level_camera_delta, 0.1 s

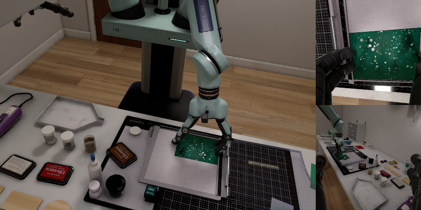R -381 386 912, 62 7 -78, -77 -11 -62, 152, tips 0 -92 177, 15 90 178, -15 90 178. L 196 648 577, 11 97 -21, -96 16 22, 119, tips 0 104 171, 15 -37 178, -15 -37 178. Camera 690, 4 65 76, 100 -5 0

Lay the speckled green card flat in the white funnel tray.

R500500500 L505502498500500499483t500484508i500500500m500500500
